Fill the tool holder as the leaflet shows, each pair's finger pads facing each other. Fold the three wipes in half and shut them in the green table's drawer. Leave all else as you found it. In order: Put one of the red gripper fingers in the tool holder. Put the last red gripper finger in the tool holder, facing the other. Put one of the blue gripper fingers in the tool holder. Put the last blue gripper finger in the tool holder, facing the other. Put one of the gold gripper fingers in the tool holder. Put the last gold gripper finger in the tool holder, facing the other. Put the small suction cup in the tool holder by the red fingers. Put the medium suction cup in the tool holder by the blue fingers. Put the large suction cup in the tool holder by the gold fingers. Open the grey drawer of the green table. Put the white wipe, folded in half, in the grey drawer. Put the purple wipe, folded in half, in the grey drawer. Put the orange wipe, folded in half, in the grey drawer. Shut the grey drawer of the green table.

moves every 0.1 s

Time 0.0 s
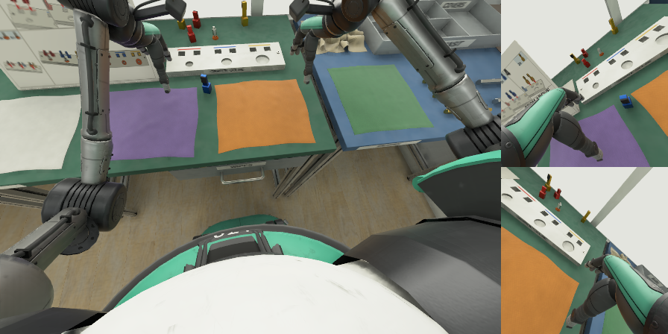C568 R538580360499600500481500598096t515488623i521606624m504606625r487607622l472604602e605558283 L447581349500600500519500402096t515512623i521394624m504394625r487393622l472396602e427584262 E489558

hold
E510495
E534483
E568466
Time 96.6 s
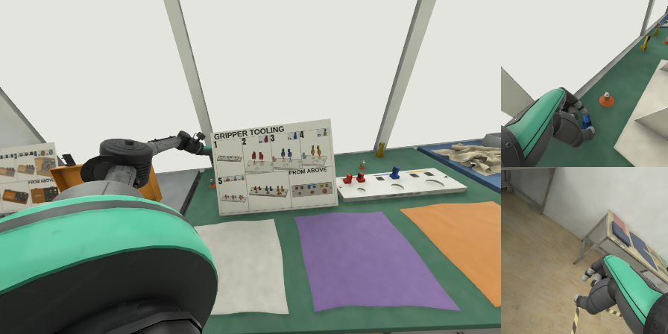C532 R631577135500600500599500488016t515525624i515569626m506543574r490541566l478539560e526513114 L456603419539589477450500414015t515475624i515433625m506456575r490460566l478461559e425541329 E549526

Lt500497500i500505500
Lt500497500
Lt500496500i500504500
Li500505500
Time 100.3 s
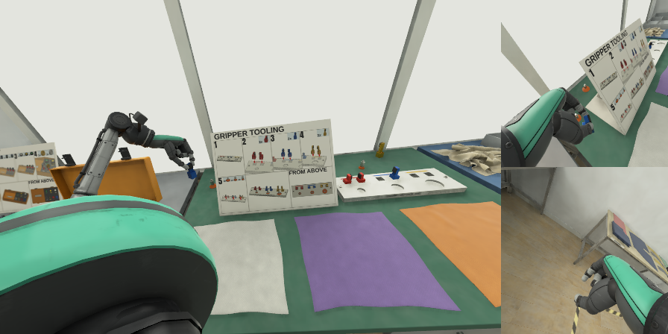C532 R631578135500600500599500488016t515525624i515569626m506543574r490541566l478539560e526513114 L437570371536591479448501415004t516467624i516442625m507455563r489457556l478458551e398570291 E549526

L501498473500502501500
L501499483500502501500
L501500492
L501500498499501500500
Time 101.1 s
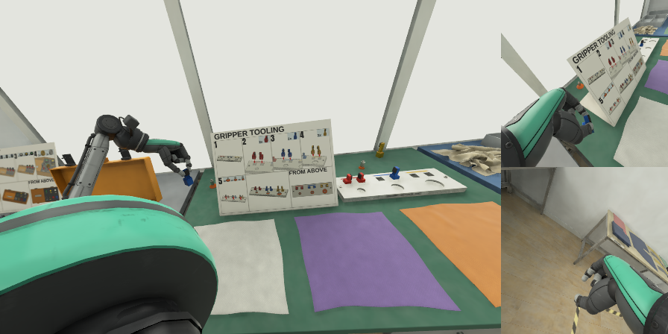C532 R631577135500600500599500488016t515525624i515569626m506543574r490541566l478539560e527513114 L439569362534591478446500416004t516467624i516442625m507455563r489457556l478458551e398574286 E549526

L521502477
L527503471e500509482
L530503469e500508481
L531503469499501499500
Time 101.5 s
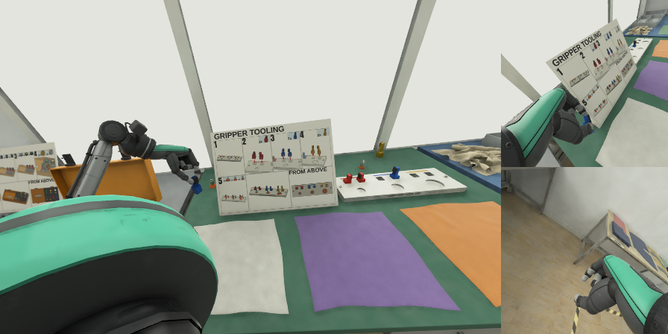C532 R631577135500600500599500488016t515525624i515569626m506543574r490541566l478539560e526513115 L449571351534592478446500416004t516467624i516442625m507455563r489457556l478458551e398577279 E549526

L533503475499500499500
L536503482
L540503489499498499500
L543503494499497499500
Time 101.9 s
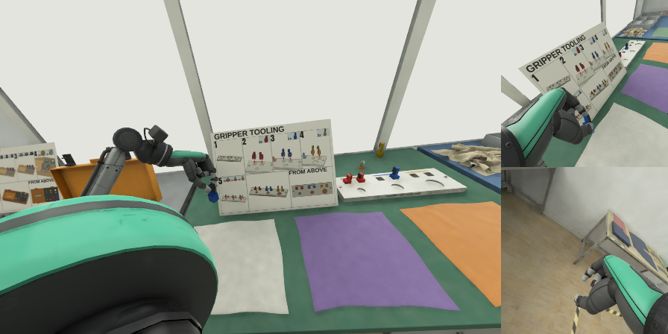C532 R631577135500600500599500488016t515525624i515569626m506543574r490541566l478539560e526513115 L465572343535591478447500415004t516467624i516442625m507455563r489457556l478458551e399580277 E549526

L543503496500497500500
L543503496500497500500
L543503497500497499500
L543503497500497499500e499485524
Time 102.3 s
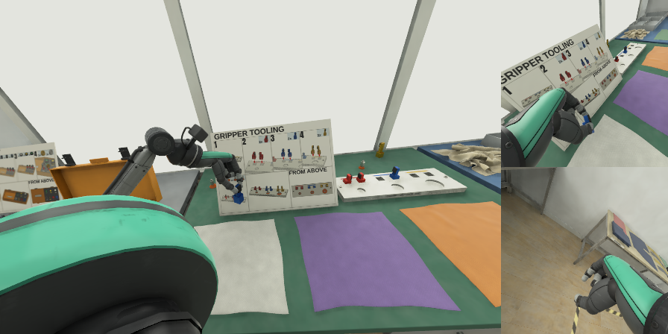C532 R631577135500600500599500488016t515525624i515569626m506543574r490541566l478539560e526513114 L484574341536591479451499413004t516467624i516442625m507455563r489457556l478458551e399576285 E549526

L543503497500497499500e501481528
L544504497500497499500
L544504499500497499500
L543504501500497499500
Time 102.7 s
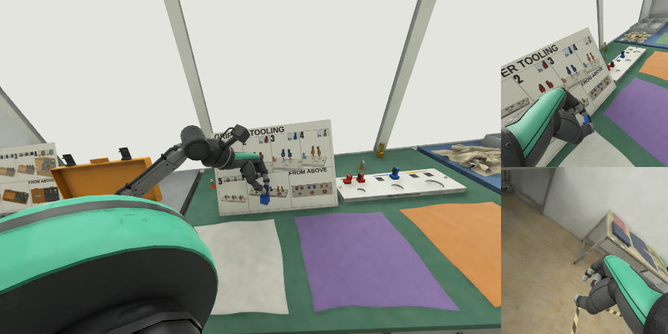C532 R631578135500600500599500488016t515525624i515569626m506543574r490541566l478539560e527513115 L503576340537590479454499411004t516467624i516442625m507455563r489457556l478458551e401567299 E549526

L543504504501497499500
L543505505501496498500
L543505505500496498500
L543504505500497498500
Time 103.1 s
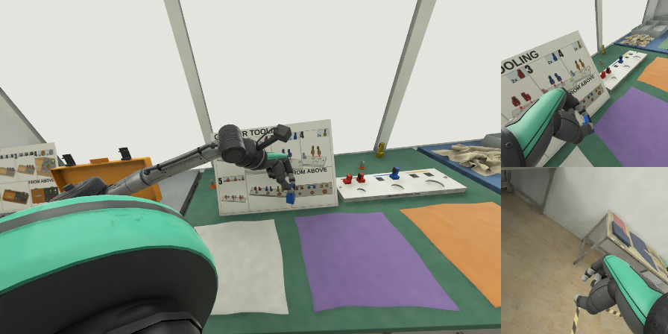C532 R631578135500600500599500488016t515525624i515569626m506543574r490541566l478539560e527513114 L521578341540590481458499409004t516467624i516442625m507455563r489457556l478458551e409553316 E549526

L544504505500497499500
L542505505500497499500
L535504504e533463521
L525502503500498498500e525477512
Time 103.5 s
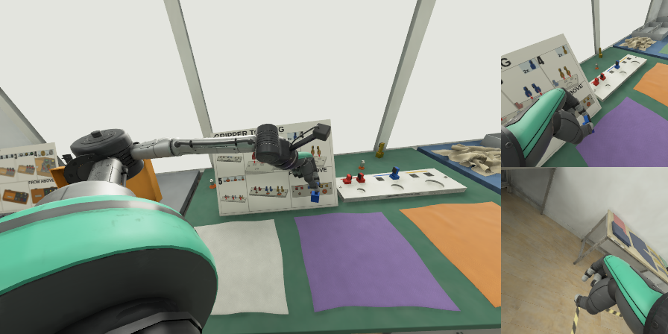C532 R631578135500600500599500488016t515525624i515569626m506543574r490541566l478539560e526513114 L539580342541589482461499408004t516467624i516442625m507455563r489457556l478458551e423533328 E549526

L513500502e514490506
hold
hold
hold
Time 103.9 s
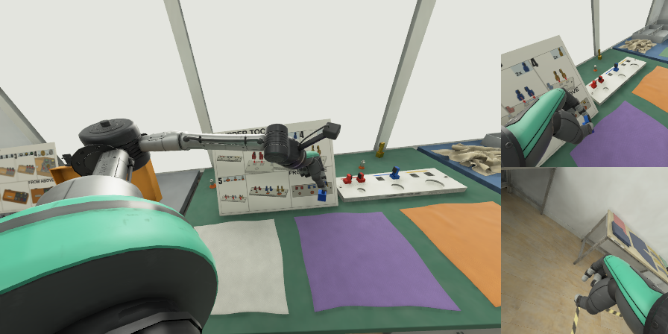C532 R631577135500600500599500488016t515525624i515569626m506543574r490541566l478539560e526513114 L542580343542589482462499407004t516467624i516442625m507455563r489457556l478458551e427530329 E549526

hold
Lt501485495
hold
B501499500
L499499500 B501499501
L499500500 B502498502
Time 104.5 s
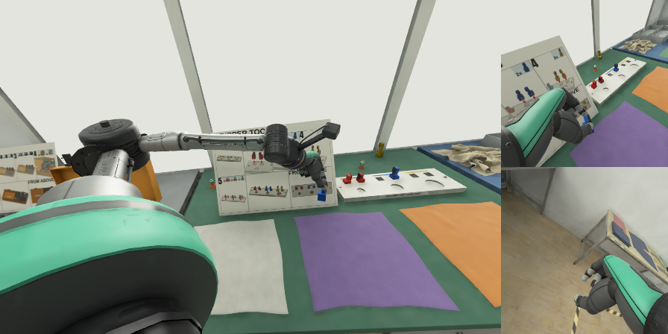C532 R631577135500600500599500488016t515525624i515569626m506543574r490541566l478539560e527513114 L542580343543589482462500407004t516467624i516442625m507455563r489457556l478458551e427531329 E549526

L498500500 B502497503
L498500500500501501500 B503496503
L498499499 B503496503
L497499499500501500500 B504495504
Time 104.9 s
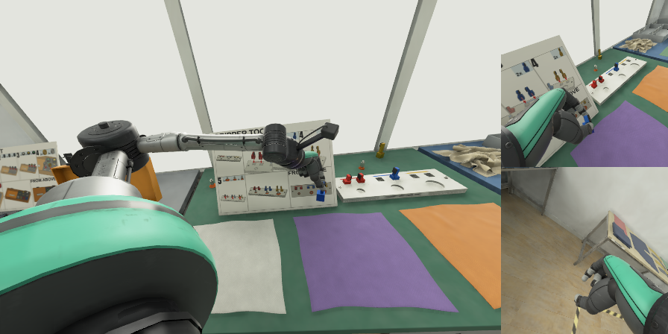C532 R631577135500600500599500488016t515525624i515569626m506543574r490541566l478539560e527513114 L541580343542589482461499408004t516467624i516442625m507455563r489457556l478458551e426531329 E549526

L497500499 B505494505
L497500499500501500500 B506493505
L497500499 B506493506
L496500499500502500500 B506492507
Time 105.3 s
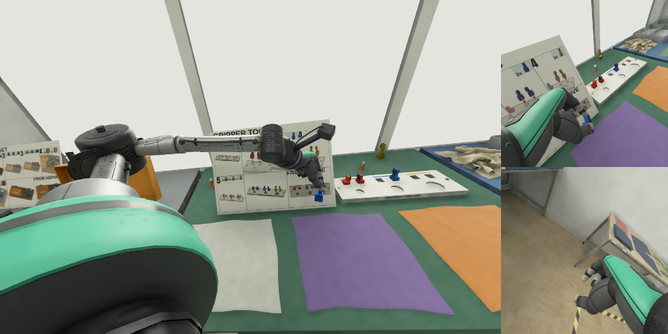C532 R631578135500600500599500488016t515525624i515569626m506543574r490541566l478539560e526513114 L540580342542589481460499408004t516467624i516442625m507455563r489457556l478458551e424533328 E549526

L495499499 B507492507
L495499499500502500500 B507491507
L495500500 B508491507
L495500500500502500500 B508490508
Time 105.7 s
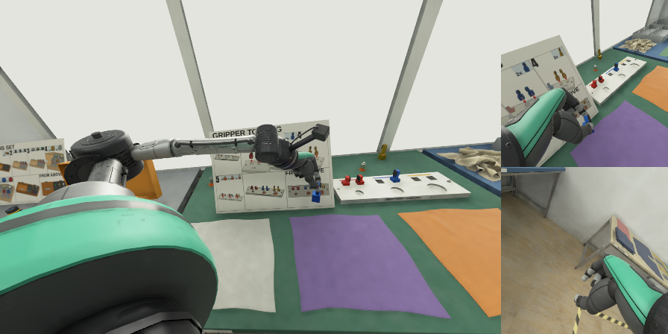C532 R631577135500600500599500488016t515525624i515569626m506543574r490541566l478539560e527513114 L537580342541589480458499409004t516467624i516442625m507455563r489457556l478458551e421535327 E549526

L495499499 B509489509
L494499499500502500500t500485495 B509489509
L494499499 B509489509
L494500499500502500500 B509488510
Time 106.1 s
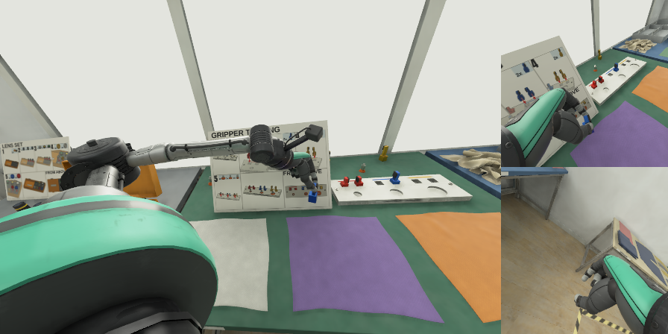C532 R631578135500600500599500488016t515525624i515569626m506543574r490541566l478539560e526513114 L535580342541589479456500410004t516467624i516442625m507455563r489457556l478458551e418539325 E549526

L493500499500502500500 B510488510
L494500499500502500500 B511488510
L494500500500502500500 B511487510
L493500500500502500500 B510487511
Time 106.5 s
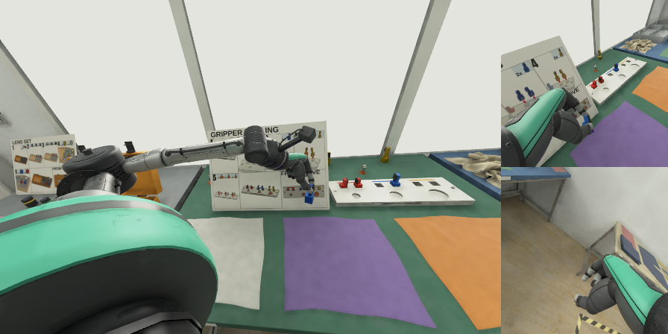C532 R631577135500600500599500488016t515525624i515569626m506543574r490541566l478539560e526513114 L532580341540589478453500412004t515467624i516442625m507455563r489457556l478458551e415542323 E549526

L493499499500502500500 B510487511
L492499499500503500500 B511487511
L493500499 B511486511
L494500500500502500500 B511486511
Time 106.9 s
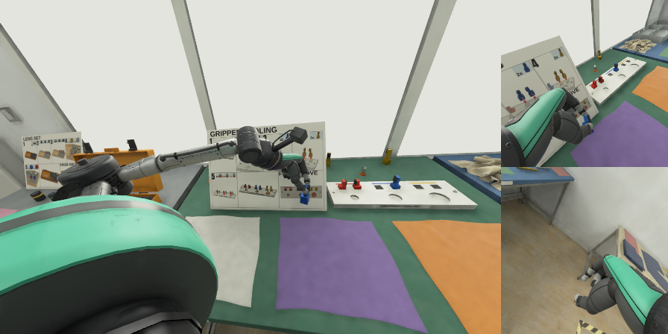C532 R631577135500600500599500488016t515525624i515569626m506543574r490541566l478539560e528513115 L529580341540589477450500413004t515467624i516442625m507455563r489457556l478458551e413546320 E549526

L493499499500503500500 B511487511
L492499499 B512487511
L492500500500502500500 B511486511
L493500500500502500500 B511486511
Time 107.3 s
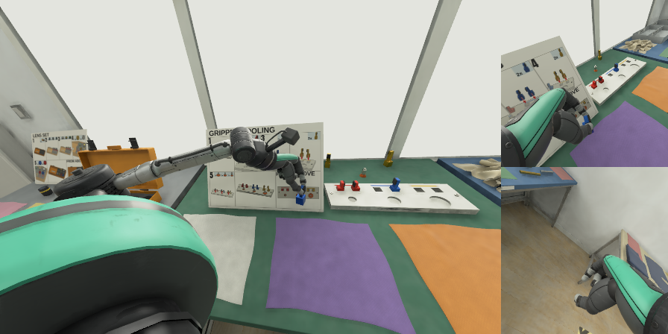C532 R631577135500600500599500488016t515525624i515569626m506543574r490541566l478539560e527513114 L526580341539589476447500415004t515467624i516442625m507455563r489457556l478458551e410550317 E549526

L493500500500502500500 B511487511
L493500500500502500500 B511487510
L493500501500503501500 B510487510
L493499500 B510488510
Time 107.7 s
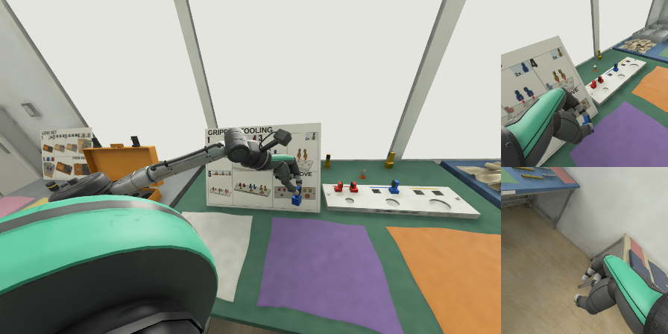C532 R631577135500600500599500488016t515525624i515569626m506543574r490541566l478539560e526513114 L523580341538589474444500417004t515467624i516442625m507455563r489457556l478458551e408554315 E549526

L493499500500502500500 B510488510
L494500500 B510488510
L494500500499502500500 B510488510
L494500500500502500500e497503495 B509489509
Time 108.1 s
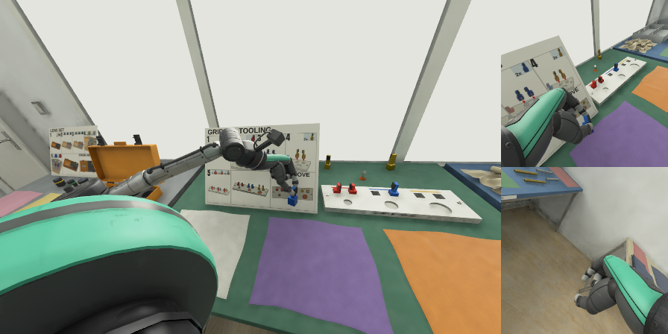C532 R631578135500600500599500488016t515525624i515569626m506543574r490541566l478539560e526513115 L520580341537589473442500419004t515467624i516442625m507455563r489457556l478458551e407556313 E549526

L494499501500502500500e495501495 B509489509
L494499500500502500500 B508490508
L495500500500502500500 B508490508
L495500500 B508491508
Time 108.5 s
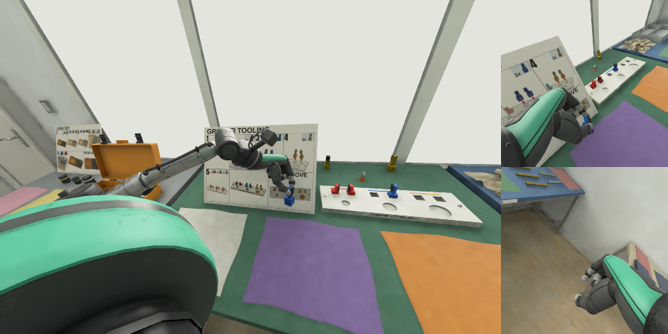C532 R631577135500600500599500488016t515525624i515569626m506543574r490541566l478539560e526513114 L518580341536589472440500420004t515467624i516442625m507455563r489457556l478458551e405557311 E549526

L495500501500501500500 B507491507
L496500501 B506492506
L496499500500502500500 B506493506
L496499500 B506494506
